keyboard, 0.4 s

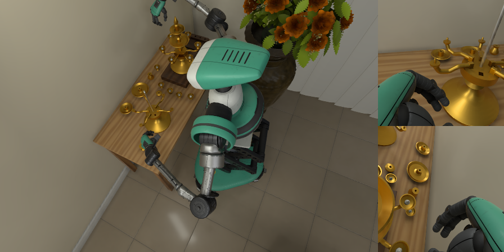R -248 962 1198, 10 98 18, -79 18 -58, 23, tips 15 28 124, 24 66 125, 6 66 125, -10 40 66, -22 39 59. L -302 1186 539, 29 73 61, 88 4 -47, 24, tips 14 -27 124, 24 -66 125, 7 -66 125, -10 -40 66, -22 -40 60. Base. Camera 2022, -8 89 44, 100 9 0

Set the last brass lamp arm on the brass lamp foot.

R> d18 f58 w74 k1 e19 l2 x1
